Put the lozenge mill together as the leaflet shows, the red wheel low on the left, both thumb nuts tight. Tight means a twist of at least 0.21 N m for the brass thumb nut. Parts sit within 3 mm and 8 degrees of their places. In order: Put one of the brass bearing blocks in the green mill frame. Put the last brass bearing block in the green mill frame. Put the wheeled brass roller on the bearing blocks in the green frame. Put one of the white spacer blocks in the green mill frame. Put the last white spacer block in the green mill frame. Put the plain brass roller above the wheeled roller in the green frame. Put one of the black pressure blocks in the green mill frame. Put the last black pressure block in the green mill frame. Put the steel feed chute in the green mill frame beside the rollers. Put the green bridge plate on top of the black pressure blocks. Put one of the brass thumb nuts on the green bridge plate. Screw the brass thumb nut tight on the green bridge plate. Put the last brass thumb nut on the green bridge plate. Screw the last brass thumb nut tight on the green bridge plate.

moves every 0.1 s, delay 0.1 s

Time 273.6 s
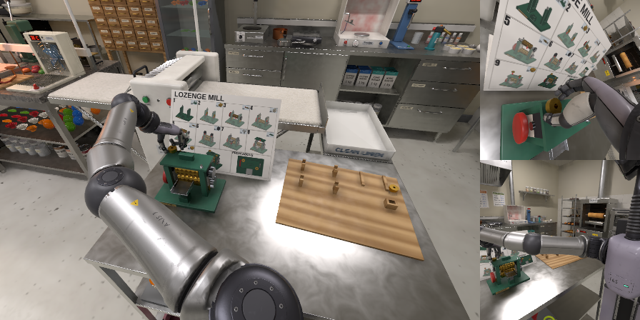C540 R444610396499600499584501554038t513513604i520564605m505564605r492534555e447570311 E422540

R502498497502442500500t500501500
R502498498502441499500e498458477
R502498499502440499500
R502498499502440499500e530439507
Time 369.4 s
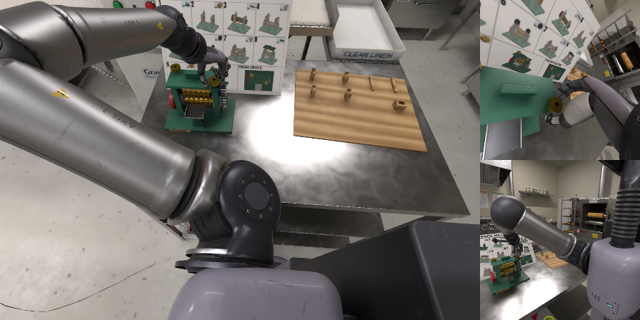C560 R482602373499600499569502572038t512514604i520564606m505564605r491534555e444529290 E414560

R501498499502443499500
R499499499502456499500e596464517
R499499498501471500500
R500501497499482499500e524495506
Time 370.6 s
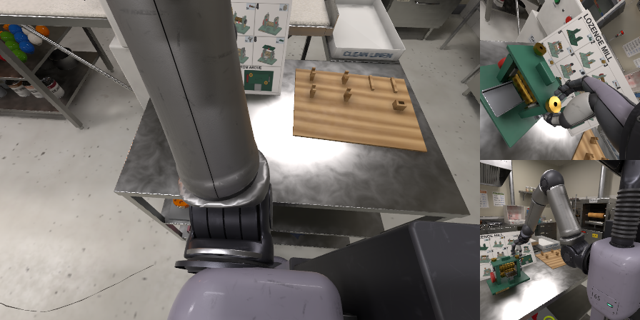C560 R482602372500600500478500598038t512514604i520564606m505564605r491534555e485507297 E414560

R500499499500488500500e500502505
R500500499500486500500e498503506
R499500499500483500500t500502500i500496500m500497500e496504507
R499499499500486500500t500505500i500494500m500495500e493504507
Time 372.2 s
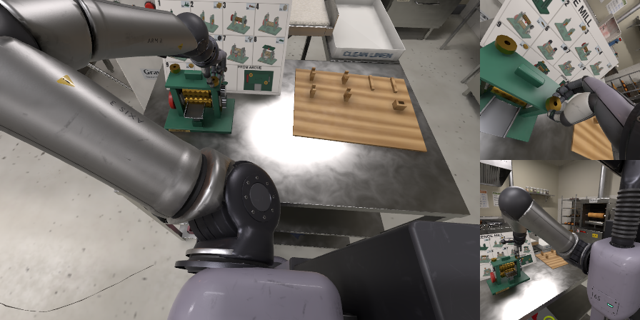C560 R482602372499600500541501591020t510522604i520555605m505554605r491534552e442530289 E414560

R500500500500564499500t505509498i499494498m500497499r500500498
R500500500500569499500t506506499i499495499m500498499r500501498
R500500500500571499500t506505499i499496499m500499499e503548540
R500500500500571499500t505504500m500499500
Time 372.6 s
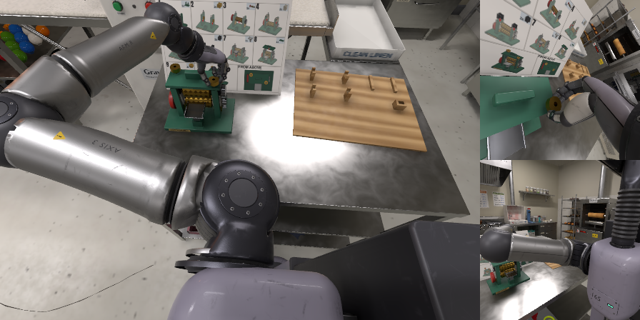C560 R482602373499600499590501543022t510521604i520555605m505555605r491534549e431557293 E414560

R500500500500571499500t505507499m500498500
R500500500500571499500t505512498i499493498m500496499
R501500500499567500500t505514497i499492498m500494498r500501499e532486548
R501499500499553500500t504513497e530477538
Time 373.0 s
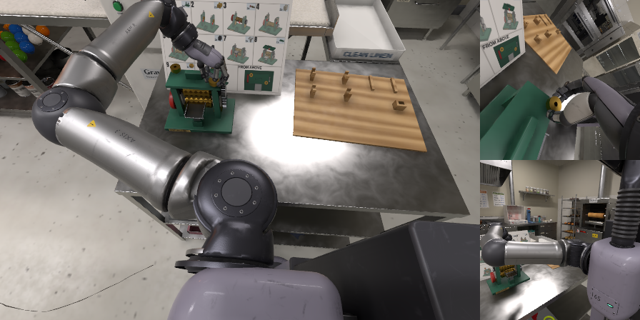C560 R482602372500600501593500464022t512521604i520556605m505555605r491535549e436565308 E414560

R501499500499536501500t504511498m500496499r500501499e524476526
R501499500499520501500t504509498i499493499e516482515
Rt504508498i499494499
R501500500500504501500t504507499m501497499
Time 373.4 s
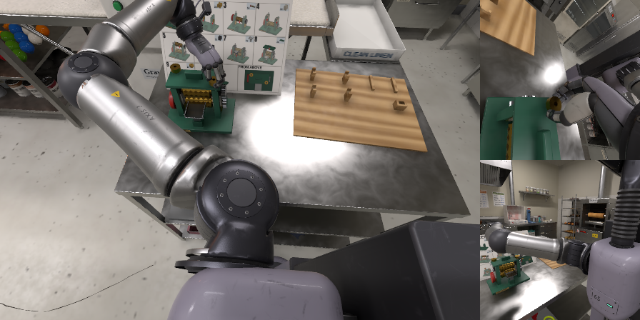C560 R482602372501600500565500424022t512521604i520556606m505555605r491536547e444558317 E414560

Rt504505499i500495498m501498499
Rt503504500i500496499m500499500r500499501
Rt503503499i500497499r500499502
Rt503506499i499496499r500499503
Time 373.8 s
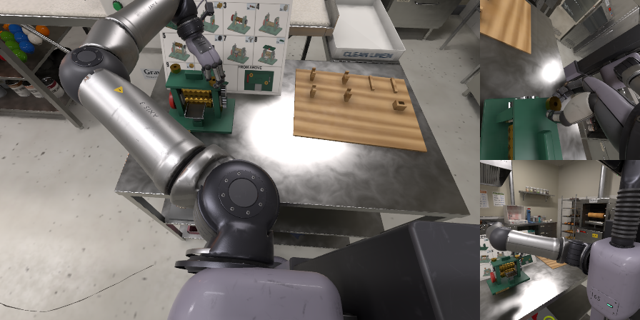C560 R482602372501600500562499422023t512520604i520555606m505555605r491536548e445557318 E414560

hold
Rt501503500i500498500m500499500r500500499
Rt500499500i501500500m501500500
Rt500498500i500502500m500502500
Rt501497500i500503500m500503500
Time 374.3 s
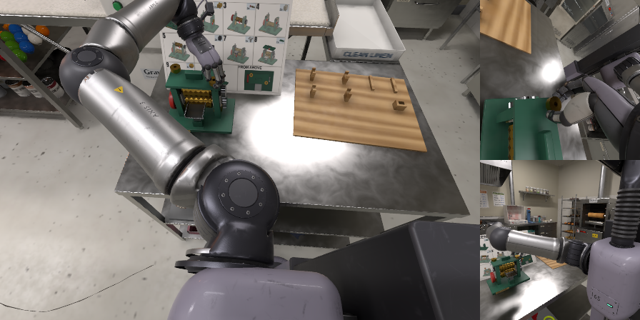C560 R482602372501600500562500422024t511519604i521556606m505556605r491535549e445557318 E414560

Rt501496500i500504500m500504500
Rt501495500i500507500m500507500r500500502
Rt500497500r500499504
Rt500499500m500503500r500499505
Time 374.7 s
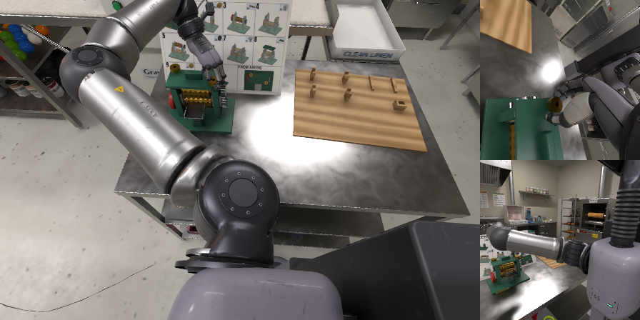C560 R482603372500600500562500422033t512515604i521561606m505561606r491535549e445557318 E414560

Rr500499504
Rr500500503
R500499499500486500500
R500499499500464500500
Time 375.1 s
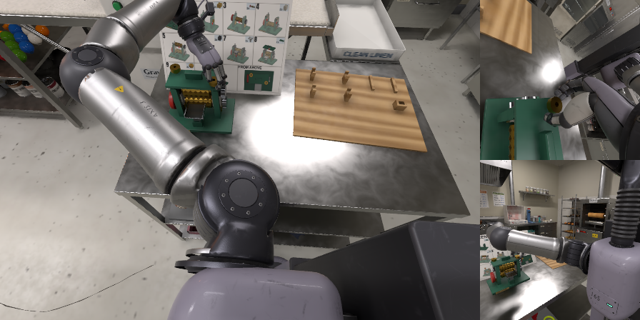C560 R482602372500600500562500422038t512514604i520565606m505564606r491534554e445557318 E414560

R499499499500445500500
R499499498501434500500
R500499498501431500500
R500498499501430499500
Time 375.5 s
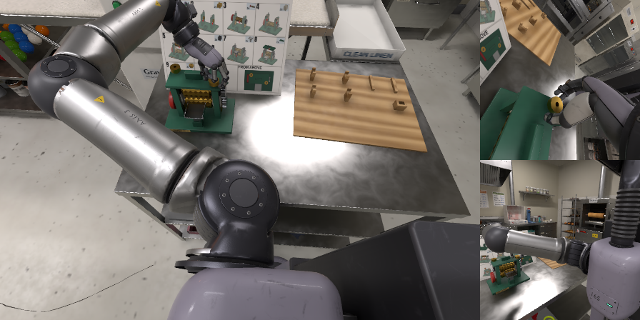C560 R482603372499600500592501462038t512514604i520565606m505564606r491534555e438555308 E414560

R501498499500430499500
R500498499501430499500
R500498498501430499500
R500498498502431500500
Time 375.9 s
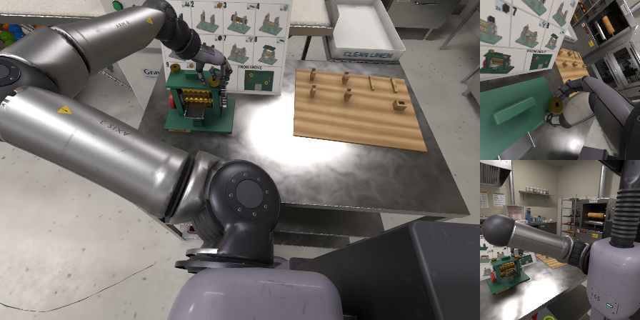C560 R482603373499600499591501541038t512514604i520565606m505564606r491534555e436542293 E414560

R500498498502434500500e583415504
R501498499501438500500
R501499499502444499500
R500499499502458499500e593467517
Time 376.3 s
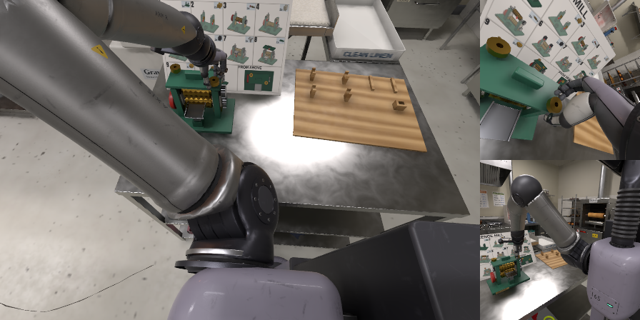C560 R482602373499600499537501593038t512514604i520565606m505564606r491534555e460515292 E414560

R499500498501472499500
R499501497499483499500e520497505
R498500498499487500500e500501502
R499498500501488500500e498501502
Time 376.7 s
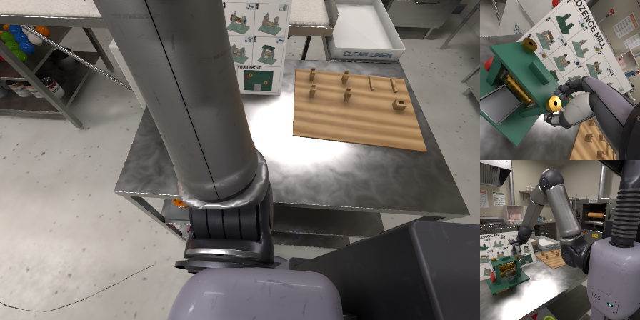C560 R482603372500600499498501600038t512514604i520565606m505564606r491534555e483507296 E414560

R499497502502488500500
R500498501502488500500e509499504
R500499500501489500500
R499499499500489500500e503501503
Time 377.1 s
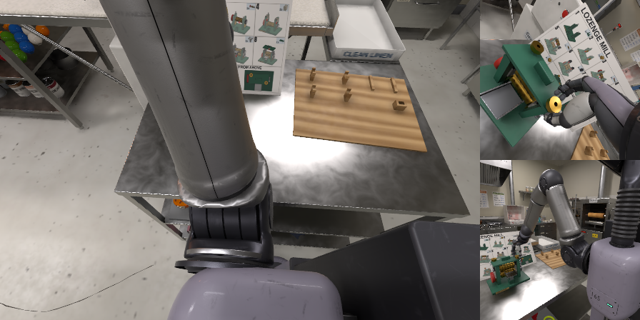C560 R482602372500600500485500599038t512514604i520565606m505564606r491534555e484507297 E414560

R499499499500489500500e502501503
R500499499500489500500e500502504
R500499499500489500500e500502504
R500499499500487500500e499502506
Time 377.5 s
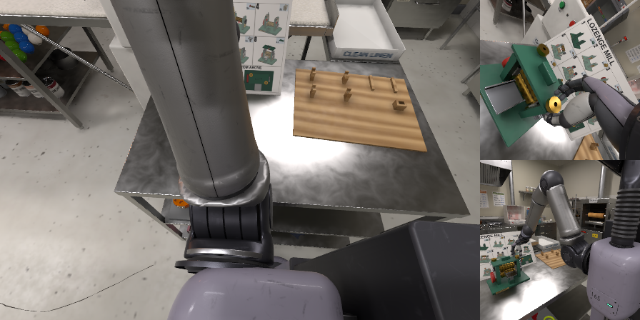C560 R482602372500600500472500596038t512514604i520565606m505564606r491534555e486507298 E414560

R500499499500483500500t500501500i499498500m500499500e497503507
R500499499500485500500t500505500i499493500m500494500e494504507
R500500499500490500500e491504505
Rt500505500i500494500m500494500e489504503
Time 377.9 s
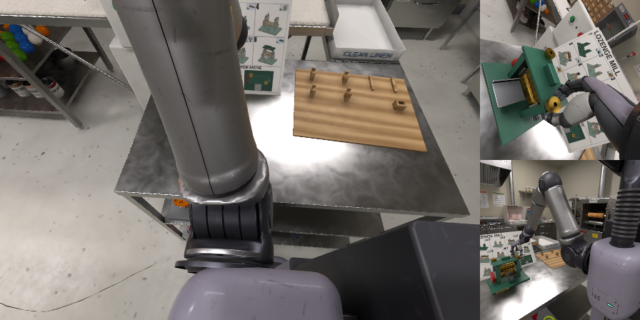C560 R482602372500600500457500590034t512515604i520562606m505562606r491534555e485508299 E414560

Rt500504500e487503502
R499499499500514500500t501500500m500499500e464508495
R499499499500536500500t501512497i499493498m500494498r500500499e435518484
R499500499500551500500t502521494i499488496m500490496r500500497e426525477
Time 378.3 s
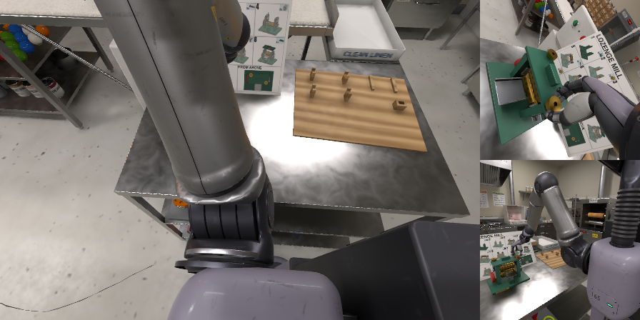C560 R482602372500600500456500590026t512519605i520557606m505557606r491534555e479509300 E414560

R499500498501554500500t502518495i499490497m500492497
R500500499501550500500i499490497m500491496
R500500499501549500500t503518495r500500498
R500500499500550499500t503518495i498490497r500500498
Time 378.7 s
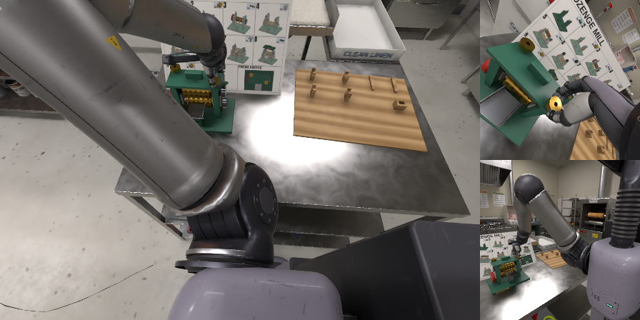C560 R482602372500600499512501599022t511521604i520555605m505556605r491534552e456518292 E414560

R500500499500552499500t503516496i498491498m499492498r500500498
R500500499500558500500r500500498e453590502
R500500499500563500500t504515496i499492498r500501498
R500500500500568499500t504512497i499493498m500494498r500501498
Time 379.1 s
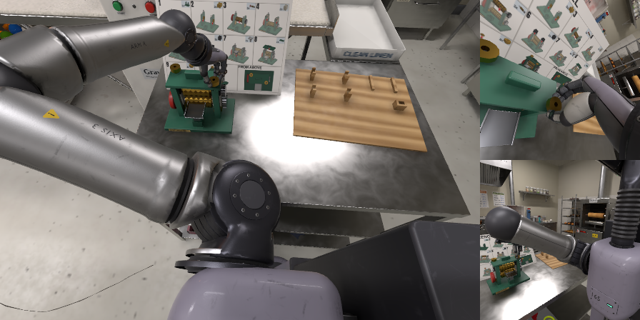C560 R482602373499600499565501576022t511521604i520555605m505556605r491534550e434544289 E414560

R500500500500570499500t503509498i499494498m500495498r500501498e500552536
R500500500500571499500t503507499i499495499m500496499
R500500500500571499500t503506499i499496499r500501499
R500500500500571500500t503507499
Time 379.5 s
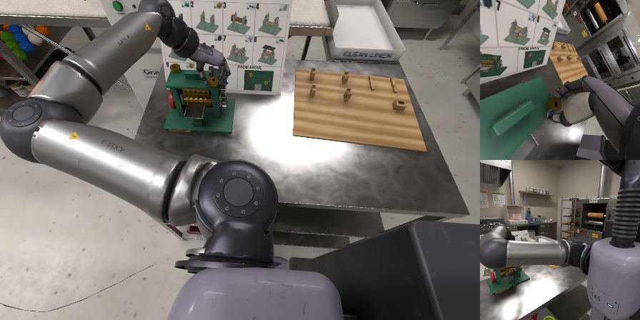C560 R482602373499600500600501508023t512521604i520555605m505556605r491535547e432563299 E414560

R500500499500569500500e532489551
R500500499499556500500t503506499r500500501e530479539
R500499500499540500500e525476527
R500499500499523501500
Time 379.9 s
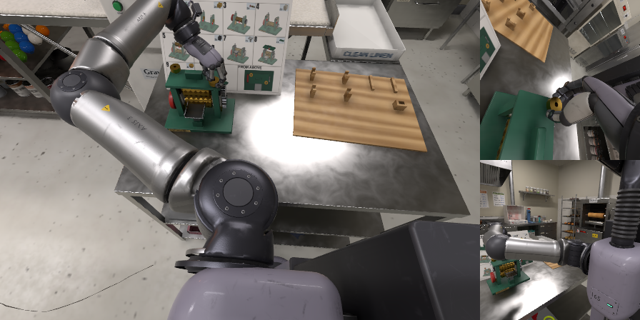C560 R482602372501600501577500436023t512520604i520556605m505556606r491536547e441562314 E414560

Re511486509
Rt502506499
R500500500
hold
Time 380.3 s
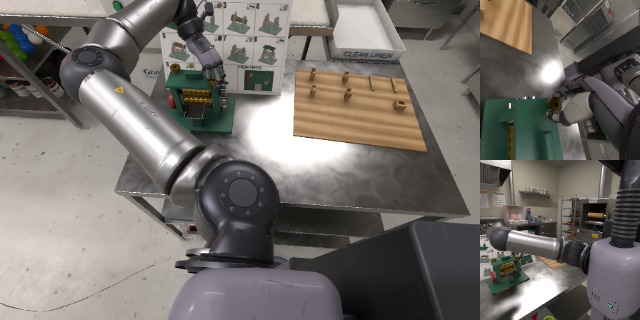C560 R482602372501600499563499422023t513520604i520555605m505556606r491536548e445557318 E414560

hold
Rt501503499i500498499m500498499
Rt500501500i500499500m500499500
Rt500499500i500501500m500501500
Rt500497500i500503500m500503500
Rt500496500i500504500m500504500
